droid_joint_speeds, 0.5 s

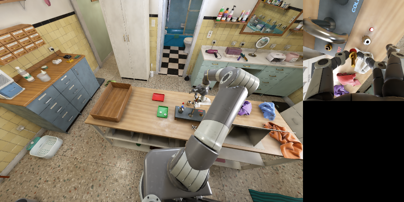R joints 44 53 21 76 -38 64 -42, 629 -336 170, -1 0 -100, 99 11 -1, 19, tips 0 -23 175, 30 101 174, 0 19 177, -30 102 173. Torso joints 920. Base. Camera 16 151 924, 63 -4 -77, -7 -100 0

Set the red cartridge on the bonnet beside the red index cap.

[-0.23, 0.37, -0.06, -0.49, -0.04, 0.12, 0.02, 0.97, 0.000, 0.000, 0.000, 0.000, -0.007, 0.002, 0.000, 0.000, 0.000, 0.000, -0.006, 0.002, 0.000, 0.000, 0.000, 0.000]
